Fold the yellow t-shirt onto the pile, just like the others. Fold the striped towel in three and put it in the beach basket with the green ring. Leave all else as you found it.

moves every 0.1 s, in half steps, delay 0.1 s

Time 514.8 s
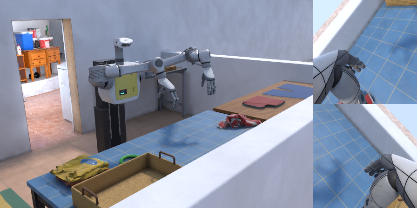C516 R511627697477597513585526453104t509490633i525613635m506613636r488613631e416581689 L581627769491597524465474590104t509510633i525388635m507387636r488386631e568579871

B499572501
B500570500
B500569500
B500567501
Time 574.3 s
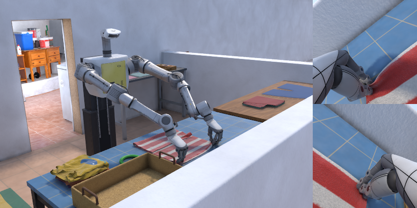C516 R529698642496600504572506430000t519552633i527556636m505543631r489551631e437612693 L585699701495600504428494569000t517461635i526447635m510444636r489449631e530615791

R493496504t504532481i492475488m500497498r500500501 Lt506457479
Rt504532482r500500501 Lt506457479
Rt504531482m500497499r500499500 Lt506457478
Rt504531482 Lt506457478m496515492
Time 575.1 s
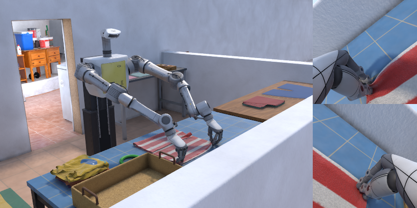C516 R528697642496600504572505430000t519554632i528557637m505541630r489551631e435611691 L585698701496600504428494569000t517460635i526447635m504448636r489449631e531615792

R485464513496500493500 L487458513492502494500t506458478e526472534
R485464513496500493500t500498499i499496499m501505502e482472478 L487460513492500494500t506458478
R487466513494500494500t500500499 L489464512494500494500t506458478
R489468510494500494500 L490464509494500494500t506458479
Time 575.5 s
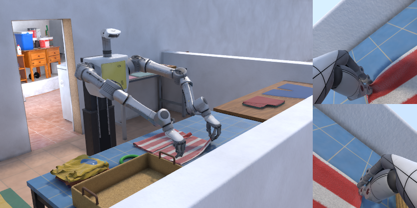C516 R527690644501600499572499430000t518549632i527558636m506549632r489555631e428602683 L583691703501600499428501570000t517460635i526446636m504448636r489449631e538608801

R490468508496500495500 L490464509494502496500t506458479
R492476507497500497500i499497499m500506503 L492474509497502497500t506458478
Lt506458478
R497498503t500499500 Lt506458478
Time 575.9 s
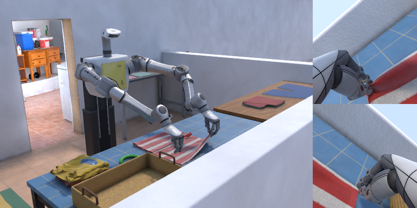C516 R525684645505600495571493430000t518549632i527557637m506549632r489555631e423598679 L582684704505600496429507570000t517460635i526446636m504448636r489449631e542605807

L498498501t506458478
Lt506458478
Lt506458478
R496496501 Lt506458478
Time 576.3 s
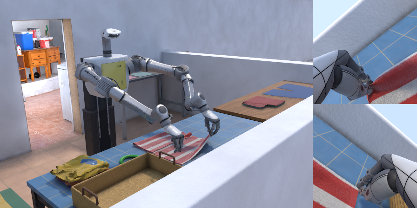C516 R525684645505600495571493430000t518548632i526557637m506549632r489555631e423598679 L582684704505600496429507570000t517460635i526446636m504448636r489449631e542605807

R497498499m500505503 Lt506458478
Ri500498499 Lt506458478
Lt506458478
Lt506458478
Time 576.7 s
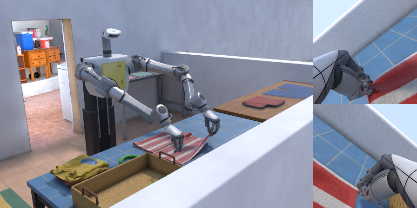C516 R525684645505600495571493430000t518548632i527557636m506550633r489555631e423598679 L582684704505600496429507570000t517459635i526446636m504448636r489449631e542605807

Rm500505502 Lt506458478
R499498503t500498500i499499500m499505502r500501500 Lt506458478
R502502499t498489501i501507501m500512502r500510501 Lt506459478
R504508499503500501500t496475502i500521502m500522503r500522501 Lt506459478
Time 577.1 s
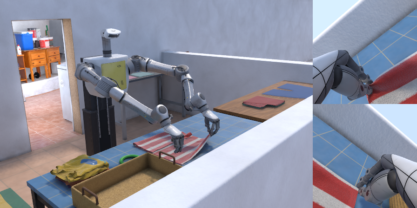C516 R526684645505600495571493430000t518547632i527557636m505555635r489556631e423598679 L582684704505600496429507570000t517459635i526446636m504448636r489449631e542605807

R504510501t495471501i500529501m500524501r500526500 Lt506458478
R504508501501500502500i499520499m500515499r500517499 Lt506459479
R503508497501500502500i498509498m501511499r500510499 Lt506459479
R504508499503500501500t500497500 Lt506459479
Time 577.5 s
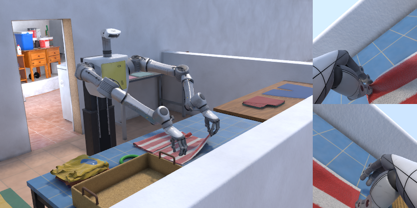C516 R527686644503600496571495430047t513518633i527584637m505579636r489582632e426600681 L582684704505600496429507570000t517459635i526446636m504448636r489449631e542605807

R504510499r500502500 Lt506459479
R504508499501500502500 Lt506459479
R502508499501500502500t500501500 Lt506459479
R502508499503500501500 Lt506459479
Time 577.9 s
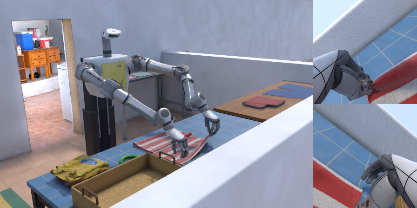C516 R529689643502600498572497430052t513516633i525585636m506584636r489584631e429602684 L582684704505600496429507570000t517459635i526446636m504448636r489449631e542605807

R502510499t500501500i499499499m500500499 Lt506459479
R504510499501500502500 Lt506459479
R504510499501500502500t500501501 Lt506459479
R503506501 Lt506459479
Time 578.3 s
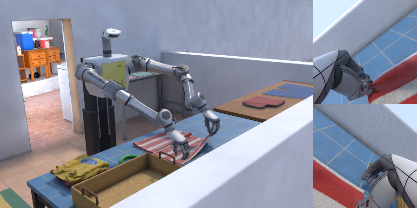C516 R530691643501600499572499430050t513517633i525584635m506584635r489584631e432605687 L582684704505600496429507570000t517459635i526446636m504448636r489449631e542605807

R499502503500500500500 Lt506459479
Lt506459479
Lt506459479
R495496504500500500500 Lt506459479
Lt506459479
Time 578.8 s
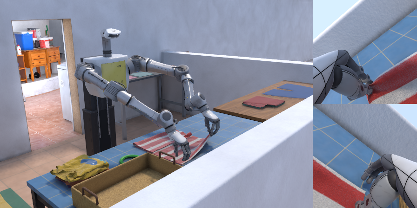C516 R531692643500600500572500430049t513518634i524584635m506584635r489584631e433607688 L582684704505600496429507570000t517459635i526446636m504448636r489449631e542605807

Lt506459479
R494500502 Lt506459479
R494508502 Lt506459479
R495516504 Lt506459479
R495520504 Lt506459479
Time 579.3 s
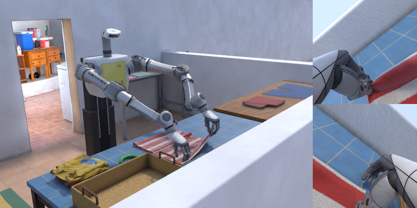C516 R531694642500600500572500430049t513518634i524584635m506584635r489584631e434608689 L582684704505600496429507570000t517459635i526446636m504448636r489449631e542605807

R494520502 Lt506459479
R494518502 Lt506459479
R493514504 Lt506459479
R493508504 Lt506459479
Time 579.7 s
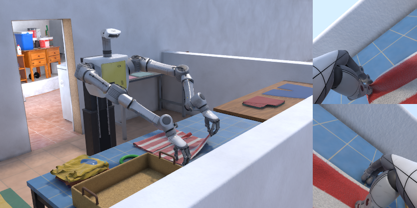C516 R531698642500600500572500431049t513518634i524584635m506584635r489584631e435612691 L582684704505600496429507570000t517459635i526446636m504448636r489449631e542605807

Lt506459478
Lt506459478
Lt506459479
Rt500502500i500498500m500498500r500497500 Lt506459479
R493502504500500500500t501505500i500496500m500496500r500495500 Lt506459479
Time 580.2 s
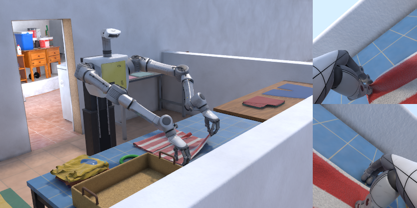C516 R531699642500600500572500430049t513518634i524584635m506584635r489584631e435613692 L582684704505600496429507570000t517459635i526446636m504448635r489449631e542605807

Ri500496500m500496500r500495500 Lt506459479
Ri500496500m500496500r500495500 Lt506459479
Rt501505500i500496500m500496500r500495500 Lt506459479
Ri500496500m500496500r500495500 Lt506459479
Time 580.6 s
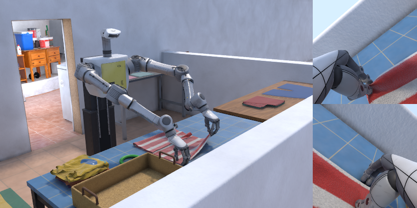C516 R530699642500600501572501430043t514521634i524579635m506579635r489579631e435613692 L582684704505600496429507570000t517459635i526446636m504448636r489449631e542605807

Rt501505500i500496500m500496500r500495500 Lt506459479
Rt501506500i500496500m500496500r500495500 Lt506459479
Rt501506500i500496500m500496500r500495500 Lt506459479
Rt501506499i500496500m500496500r500495500 Lt506459479
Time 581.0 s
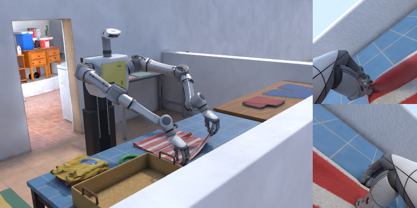C516 R530699642500600501572501430035t514523635i524574635m506574635r489572631e435613692 L582684704505600496429507570000t517459635i526446636m504448636r489449631e541605807

Rt501507499i500496500m500496500r500495500 Lt506459479
Rt501506500i500495500m500496500r500495500 Lt506459479
Ri500495500m500496500r500495500 Lt506459479
Rt501505500i500495500m500496500r500495500 Lt506459479
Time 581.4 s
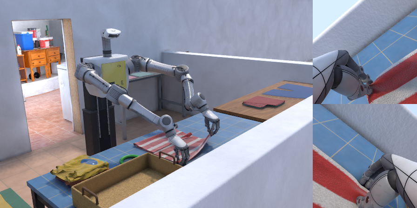C516 R530699642500600501572501430026t515528634i525570636m506570635r489566631e435613692 L582684704505600496429507570000t517459635i526446636m504448636r489449631e541605807

Rt501507500i500494500m500495500r500495500 Lt506459479
Rt501507500i500494500m500495500r500495500 Lt506459479
Rt501507500i500494500m500495500r500495500 Lt506459479
Rt501508499i500493499m500495500r500494500 Lt506459479
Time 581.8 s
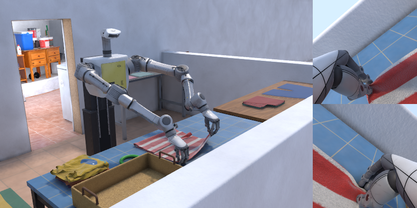C516 R530699642500600500572500430016t515531635i525564636m506564635r489560632e435613692 L582684704505600496429507570000t517459635i526446636m504448636r489449631e542605807

Rt501508499i500493499m500495500r500494500 Lt506459479
Rt501508499i500494499m500495500r500495500 Lt506459479
Rt500502500i500495500m500495500 Lt506459479
Ri500494500m500495500 Lt506459479
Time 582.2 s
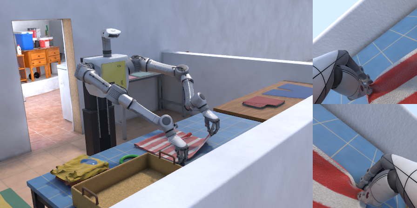C516 R531699642500600500572500430005t516537635i525558636m506558635r489553632e435613692 L582684704505600496429507570000t517459635i526446636m504448636r489449631e541605807

Ri499494498m500494499 Lt506459479
Rt501507499i499496499m500498499 Lt506459479
Rt503523493i497490496m500494497 Lt506459479
Rt505537484i495483492m499491494 Lt506459479
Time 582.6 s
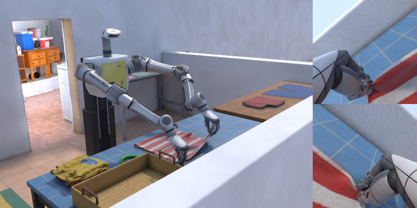C516 R531699642500600500572500430002t516535635i525553635m506555636r489552632e436613692 L582684704505600496429507570000t517459635i526446636m504448636r489449631e542605807

Rt506543479i494478489m499488493 Lt506459479
R493504504t506542479 Lt506459479
Rt506541479m499487493e507502508 Lt506459479
R491504505t506541480 Lt506459479
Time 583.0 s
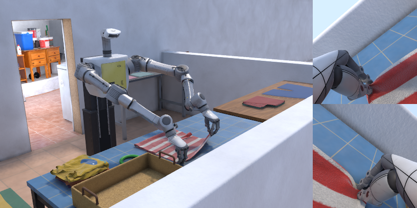C516 R530699642500600500572500430000t516538635i525553636m507555636r489552632e435613692 L582684704505600496429507570000t517459635i526446636m504448636r489449631e541605807

Rt505541480 Lt506459479
Rt505541480 Lt506459479
R491504505t505541480 Lt506459479
Rt505541480 Lt506459479
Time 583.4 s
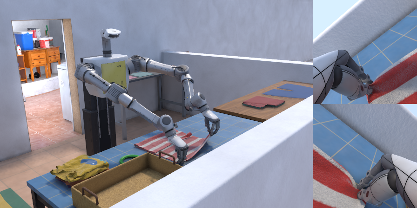C516 R530699643500600500572500430000t517539635i525554636m502554635r489550631e435612691 L582684704505600496429507570000t517459635i526446636m504448636r489449631e542605807

R491504505t505540480 Lt506459479
Rt505540480 Lt506459479
R491504505t505540480 Lt506459479
Rt505540480 Lt506459479
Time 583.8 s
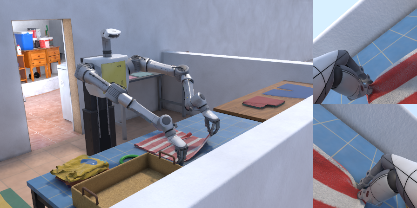C516 R530699643500600500572500430000t517539635i525554636m502554635r489550631e435611691 L582684704505600496429507570000t517459635i526446636m504448636r489449631e542605807

R491504505t505540480 Lt506459479
R492504507t505540480 Lt506459479
Rt505540480 Lt506459479
Rt505540480 Lt506459479
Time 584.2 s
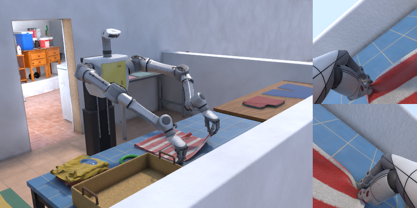C516 R530699643500600500572500430000t517539635i525554636m502554635r489550631e434611690 L582684704505600496429507570000t517459635i526446636m504448636r489449631e542605807

R492504507t505540480 Lt506459479
Rt505540480 Lt506459479
Rt505540480 Lt506459479
R491506505t505540480 Lt506459479
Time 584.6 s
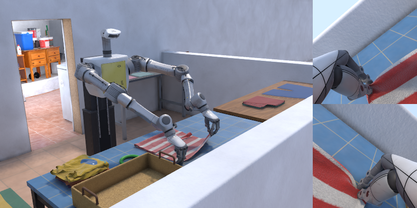C516 R529699643500600500572500430000t517539635i525554636m502554635r489550631e434611690 L582684704505600496429507570000t517459635i526446636m504448636r489449631e542605807

Rt505540480 Lt506459479
Rt505540480 Lt506459479
Rt505540480 Lt506459479
Rt505540480 Lt506459479
Rt505540480 Lt506459479
R492500507t505540480 Lt506459479
R488488508497500499500t505540480 Lt506459479
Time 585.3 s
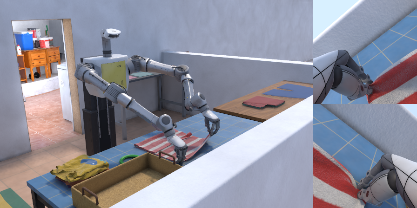C516 R529699644500600500572500430000t517539635i525554636m502554635r489550631e434611690 L582684704505600496429507570000t517459635i526446636m504448636r489449631e542605807

R486476509497500497500t505540480 Lt506459479
R484466509497500497500t505540480m503489494 Lt506459479
R485464511497500497500t505538481 Lt506459479
R487462511497500497500t505537481 Lt506459479
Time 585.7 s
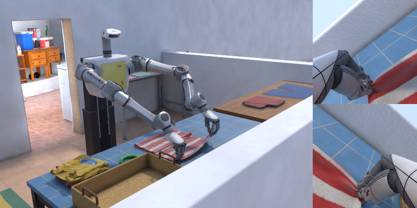C516 R527694645502600498572497430000t517542634i525554636m502552634r489549631e429606685 L582684704505600496429507570000t517459635i526446636m504448636r489449631e542605807

R489464510497500497500t505537481 Lt506459479
R488466508497500497500t505537481 Lt506459479
R488470508t505537481 Lt506459479
R491480505t505537481 Lt506459479
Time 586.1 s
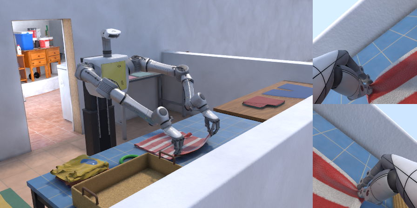C516 R526687646504600495572494431000t517542634i525554636m502552634r489549631e424601680 L582684704505600496429507570000t517459635i526446636m504448636r489449631e542605807

Rt505537481 Lt506459479
Rt505537481 Lt506459479
Rt505537481 Lt506459479
Rt505537481 Lt506459479
Rt505537481 Lt506459479
R489486510497500497500t505537481e497490497 L489486510497498497500t506459479
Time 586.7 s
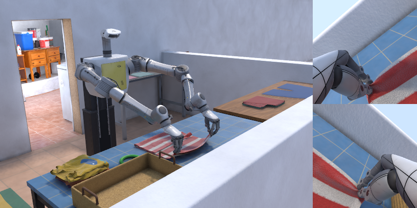C516 R525685647504600495572494431000t517542634i525554636m502552634r489549631e423599679 L582684704505600496429507570000t517459635i526446636m504448636r489449631e542605807

R477468520494500494500t505537481e475482483 L476470523494498496500t506459479
R469456527494500494500t505537481e465478478 L468460531494500494500t506459479
R467456528496500493500t505537481e466478479 L467458534494500494500t506459478
R469456527496500493500t505537481 L468460531494500494500t506459479
